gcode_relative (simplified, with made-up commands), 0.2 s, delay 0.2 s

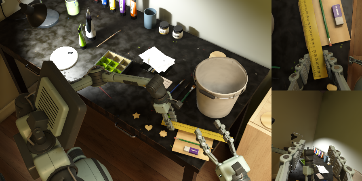R 527 -340 394, 10 96 26, 99 -10 0, 60. L 596 -78 60, 21 -27 -94, -78 -62 0, 33. Camera 56 -722 1274, 32 56 -76, 85 -52 -3

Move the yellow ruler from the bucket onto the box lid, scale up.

T2 G91 G1 X0.3 Y-0.1 Z-12.1 A0.0 B0.0 C0.0 S22.3
